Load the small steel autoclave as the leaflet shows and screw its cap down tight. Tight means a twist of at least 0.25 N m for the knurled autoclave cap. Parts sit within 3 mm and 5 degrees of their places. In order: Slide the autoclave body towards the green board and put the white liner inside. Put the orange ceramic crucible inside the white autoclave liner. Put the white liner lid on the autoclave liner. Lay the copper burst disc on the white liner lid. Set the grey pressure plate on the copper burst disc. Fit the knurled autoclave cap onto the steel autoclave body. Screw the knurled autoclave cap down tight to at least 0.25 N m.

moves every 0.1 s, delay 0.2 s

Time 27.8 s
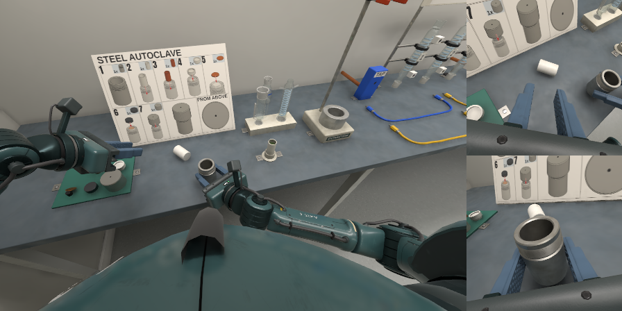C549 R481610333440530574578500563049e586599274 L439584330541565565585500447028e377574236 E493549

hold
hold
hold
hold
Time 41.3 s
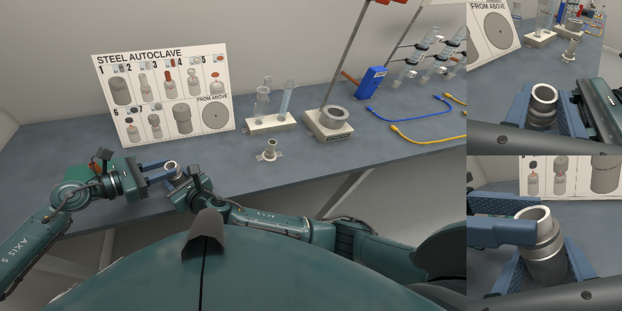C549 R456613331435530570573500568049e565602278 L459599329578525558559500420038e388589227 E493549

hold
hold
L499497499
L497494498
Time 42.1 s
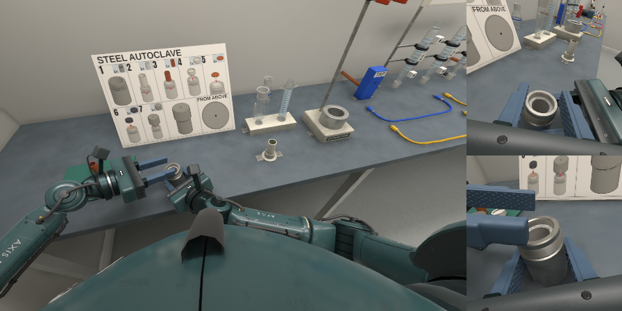C549 R456613331435530570573500568049e565602278 L457597328577525558560499420041e385586225 E493549

L469495504494485503500
L468499505494484503500
L469502505494484503500
L469502505494484503500
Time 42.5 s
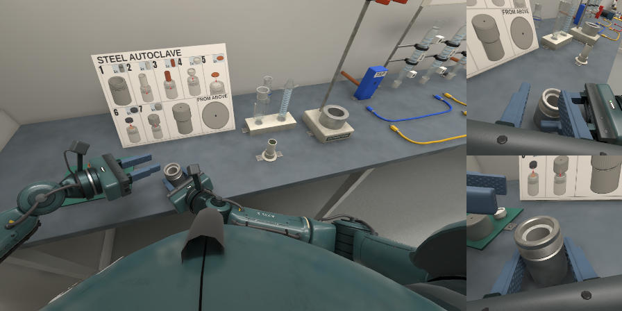C549 R456613331435530570573500568049e565602278 L445594329565533569574496433038e378575222 E493549

L468503505493483503500
L468503504493483503500
L468503504494483503500
L469503504494483502500
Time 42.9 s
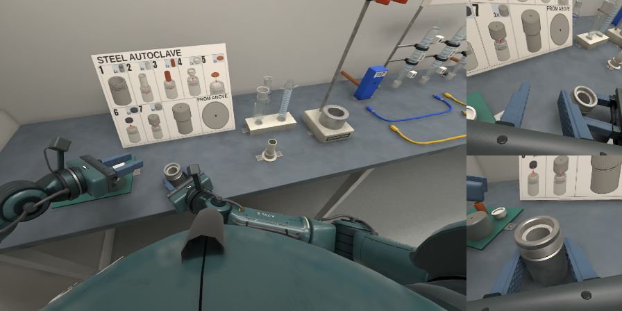C549 R456613331435530570573500568049e565602278 L432595331545543578588494453038e378575218 E493549

L468503503494483502500
L468503503493483503500
L468503503493483504500
L467503502493483503500
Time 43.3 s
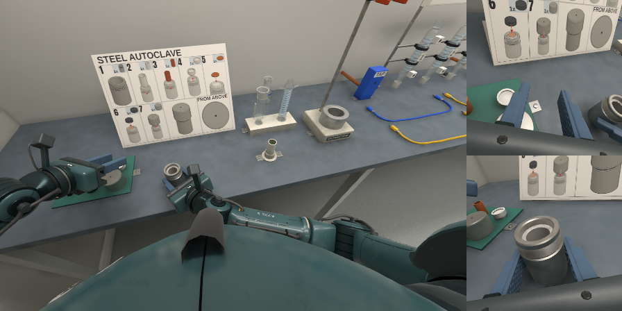C549 R456613331435530570573500568049e565602278 L418596332523551582597494476038e383581216 E493549

L467504501494484503500e501503507
L469504502495485503500
L472506502495488502500
L475507501496492501500
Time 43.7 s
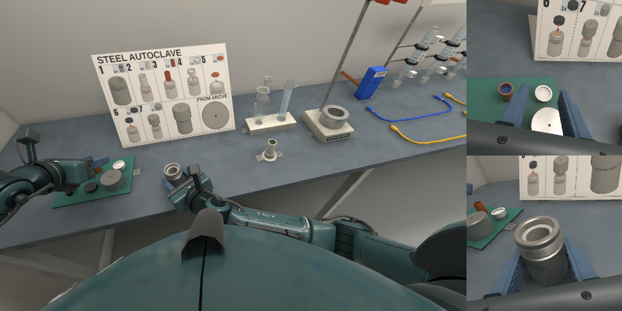C549 R456613331435530570573500568049e565602278 L402598333498561579600498503038e384583219 E493549

L482507500498495501500
L489505500
L495502500
hold
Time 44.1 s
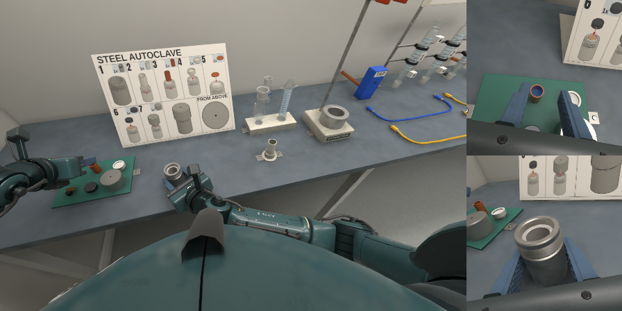C549 R456613331435530570573500568049e565602278 L394601334491564577599499512038e384583220 E493549

hold
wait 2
L500503503
L499506507499500500500
L499511510
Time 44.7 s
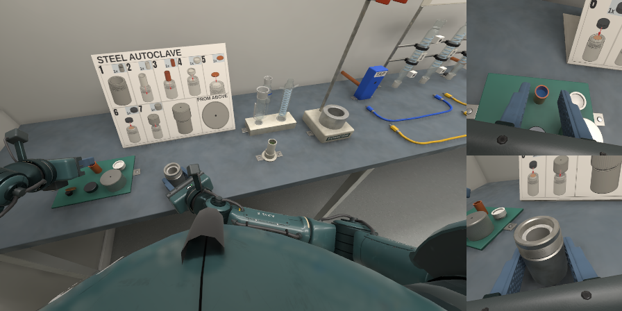C549 R456613331435530570573500568049e565602278 L393602335491564576599500512038e384583220 E493549

L499513511499499501500
L499513508
L499511504
L500508501
